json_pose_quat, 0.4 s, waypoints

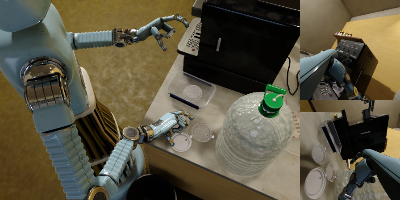R 395 -218 127, 44 -44 -78, 84 52 18, 73, tips 16 23 126, 16 155 127, 7 69 81, -9 63 73, -21 61 63. L 495 117 304, 45 -86 -24, -86 -34 -39, 108, tips 16 -23 126, 26 -155 127, 7 -155 127, -10 -63 72, -21 -61 63. Camera 193 -639 1183, 11 49 -86, 94 -32 -7
{"right": {"position": [0.395, -0.218, 0.127], "rotation": [0.320, 0.485, 0.810, -0.078], "gripper": 0.073, "thumb": [0.016, 0.023, 0.126], "index": [0.016, 0.155, 0.127], "middle": [0.007, 0.069, 0.081], "ring": [-0.009, 0.063, 0.073], "little": [-0.021, 0.061, 0.063]}, "left": {"position": [0.495, 0.117, 0.304], "rotation": [0.206, 0.574, -0.538, 0.582], "gripper": 0.108, "thumb": [0.016, -0.023, 0.126], "index": [0.026, -0.155, 0.127], "middle": [0.007, -0.155, 0.127], "ring": [-0.010, -0.063, 0.072], "little": [-0.021, -0.061, 0.063]}}

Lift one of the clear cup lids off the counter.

{"right": {"position": [0.389, -0.221, 0.056], "rotation": [0.375, 0.391, 0.826, -0.157], "index": [0.017, 0.155, 0.127], "ring": [-0.009, 0.063, 0.072], "little": [-0.020, 0.060, 0.063]}, "left": {"little": [-0.020, -0.061, 0.063]}}
